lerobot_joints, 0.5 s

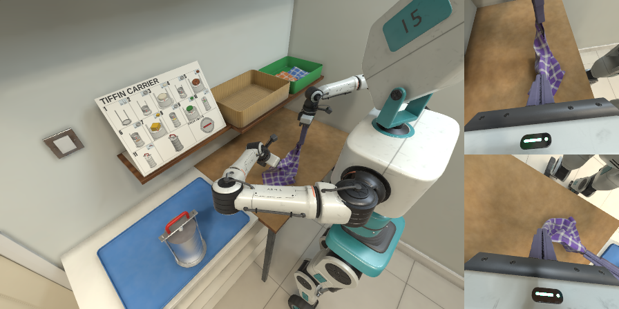R joints 92 55 -98 113 -85 78 -140, 410 -206 157, -4 13 -99, -28 95 14, 2. L joints 85 38 -104 105 -77 39 -34, 428 -8 136, 0 -64 -77, -100 0 0, 2. Torso joints 400. Base. Camera 30 641 900, 54 -49 -69, -70 -71 -5
{"right_j1.pos": 92.0, "right_j2.pos": 54.8, "right_j3.pos": -98.3, "right_j4.pos": 112.8, "right_j5.pos": -85.5, "right_j6.pos": 78.0, "right_j7.pos": -139.6, "right_grip.pos": 1, "left_j1.pos": 84.6, "left_j2.pos": 38.5, "left_j3.pos": -103.7, "left_j4.pos": 105.4, "left_j5.pos": -77.3, "left_j6.pos": 38.8, "left_j7.pos": -33.7, "left_grip.pos": 2, "t1.pos": 400.4, "forward.pos": 0.0, "left.pos": 0.0, "turn_left.pos": 0.0}

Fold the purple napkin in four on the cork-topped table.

{"right_j1.pos": 98.4, "right_j2.pos": 47.5, "right_j3.pos": -94.7, "right_j4.pos": 109.1, "right_j5.pos": -79.3, "right_j6.pos": 85.4, "right_j7.pos": -142.5, "right_grip.pos": 2, "left_j1.pos": 91.8, "left_j2.pos": 47.1, "left_j3.pos": -99.6, "left_j4.pos": 109.9, "left_j5.pos": -68.3, "left_j6.pos": 47.5, "left_j7.pos": -37.7, "left_grip.pos": 2, "t1.pos": 398.1, "forward.pos": 0.0, "left.pos": 0.0, "turn_left.pos": 0.0}
